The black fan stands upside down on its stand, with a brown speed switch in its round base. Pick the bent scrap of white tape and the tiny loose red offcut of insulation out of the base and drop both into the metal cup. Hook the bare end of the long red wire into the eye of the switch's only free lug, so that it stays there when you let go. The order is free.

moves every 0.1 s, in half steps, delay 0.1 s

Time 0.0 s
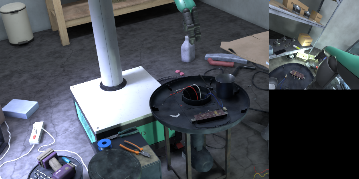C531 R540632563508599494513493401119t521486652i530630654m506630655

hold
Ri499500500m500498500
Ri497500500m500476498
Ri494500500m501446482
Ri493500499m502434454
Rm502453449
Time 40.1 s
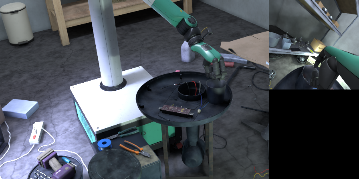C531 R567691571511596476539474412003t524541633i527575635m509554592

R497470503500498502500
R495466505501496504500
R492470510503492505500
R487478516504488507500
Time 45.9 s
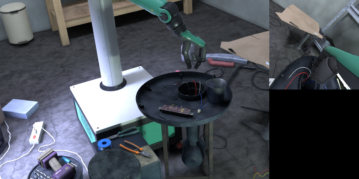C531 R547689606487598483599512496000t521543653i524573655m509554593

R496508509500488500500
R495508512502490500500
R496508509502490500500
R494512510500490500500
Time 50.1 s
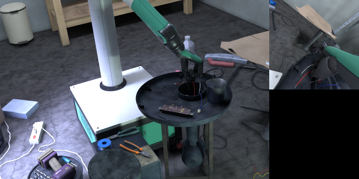C531 R545712610490598481599512512000t521550654i525566655m509554590

R500486500i501492498m500500496
R500478498500498500500t500512497m500500496
R496470493m500500496
R491464490i502491497m500500496
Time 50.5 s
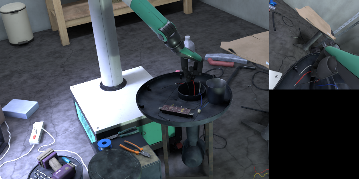C531 R545708610491598481598512513000t521551655i525567656m509554585

R489460480500498500500t501511496i502489496m500500496
R483458473500494502500t501512496i502488496
R482466471500490502500t501513496i502486496m500501497
R483478473500488500500t501514495i502485495
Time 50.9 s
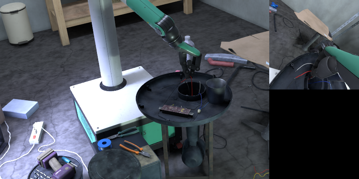C531 R542699605491598481598512516000t522552654i525568656m509554581

R483488475498488500500t501515495
R484494479499488502500t501516495i503484495m500501499
R487498483500490502500
R490500486500492500500
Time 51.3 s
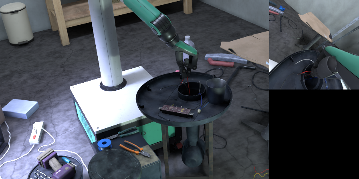C531 R538697600493598481596512526000t522551655i525567656m509556579

R492500492500494500500
R494500493500496500500
hold
R500500498
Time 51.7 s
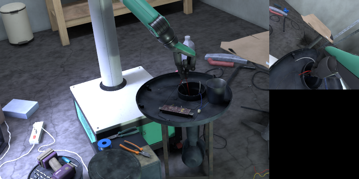C531 R537697598494598480595512530000t522551655i526567656m509556579

hold
hold
hold
hold
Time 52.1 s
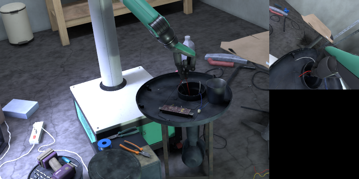C531 R537697598494598480595512530000t522551655i526567656m509556579

R502500501
R505500503500502502500
R510500506503504503500
R512500507503504505500
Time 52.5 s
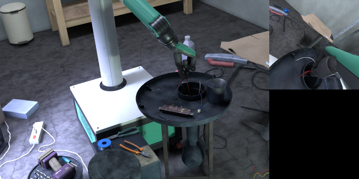C531 R537697599492598481595513529000t522551655i526567656m509556579

R512502507503506505500
R515502509503506505500
R517502508503506505500
R516500506505506505500
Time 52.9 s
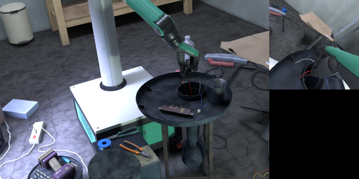C531 R540698601487598484595516525000t522551655i526567656m509556579

R514500507506506507500
R514502507509506510500
R509502504512506515500
R504500499515504519500
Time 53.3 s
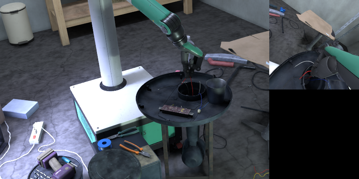C531 R543698602482598489595521522000t522551655i526566656m509556579

R503500497518502522500
R503502495519502526500
R503502495517504527500
R503500497517504525500
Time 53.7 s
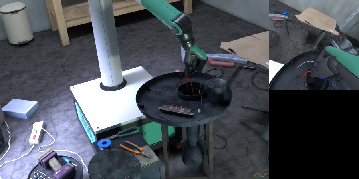C531 R543698602463593503591536523000t522551655i526566656m509556579

R502498500514502521500
R501500498509502520500
R502502500506502515500
R501500498503502512500
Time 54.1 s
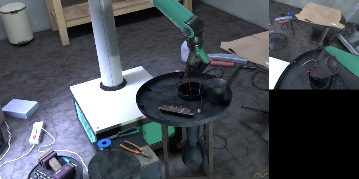C531 R543698602448585512584548525000t522551655i526566656m509556579

R500498500500502508500
R502498500499502504500
R500500500500500502500
hold
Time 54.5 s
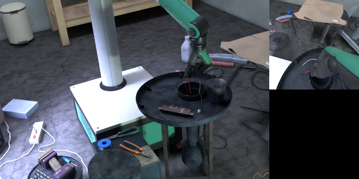C531 R542698602444582513582552524000t522551655i526566656m509556579

hold
hold
R500500500500504502500
R500500500499506504500
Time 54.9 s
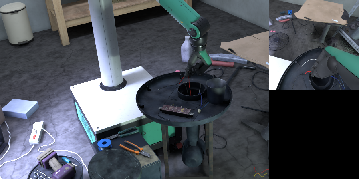C531 R542698602444582514582552524000t522551655i526566656m509556579

R500500500497508505500
R498502500497512505500
R498502500498518507500
R500502500497522511500
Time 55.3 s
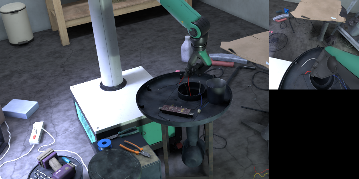C531 R542698602442579517581556517000t522551655i526566656m509556579

R500502500495526512500
R498500500495526512500
R490502501497518513500
R485504500499508513500
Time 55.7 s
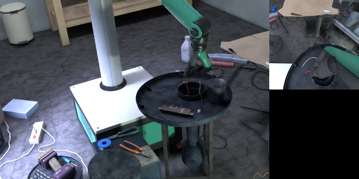C531 R541699603439575526577564500000t522551655i526566656m509556579

R483504498500496508500
R485502500499486504500
R490500501499480502500
R494500501498480500500
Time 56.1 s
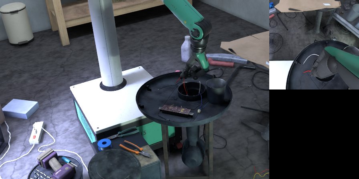C531 R538699603433571522573568503000t522551655i526566656m509556579

R498500500498480500500
R496500501498480500500
R498500500498480499500
R496500501498480500500
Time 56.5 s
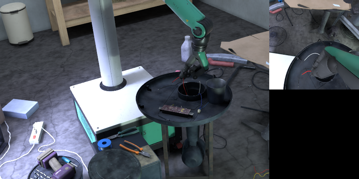C531 R537699602431571512572568512000t522551655i526566656m509556579

R496498499498480500500
R495498497498480499500
R488500495500480498500
R485500489501480498500
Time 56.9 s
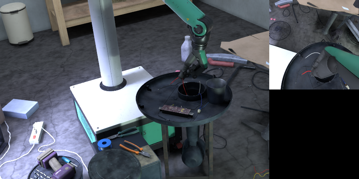C531 R536699602430572500570568522000t522551655i526566656m509556579

R484500486501480496500
R483500484500480494500
R484500479500480494500
R486500477500480494500
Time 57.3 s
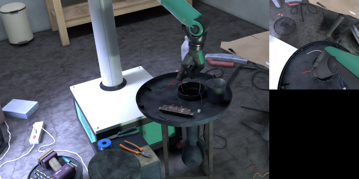C531 R532699597435575488568565535000t522551655i526566656m509556579

R488500476502478493500
R490500478504478491500
R494500483507476488500
R495500487509476487500
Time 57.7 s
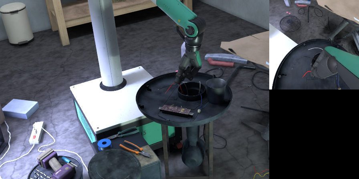C531 R530700592442579480565559547000t522551655i526566656m509556579

R495500489510478489500
R496500491508480490500
R498500492506484490500
R497500497504488493500
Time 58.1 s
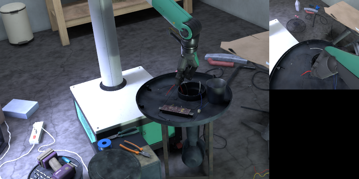C531 R530700590454586477561550562000t522551655i526566656m509556579

R499500496503492495500
R499500496501496498500
hold
hold
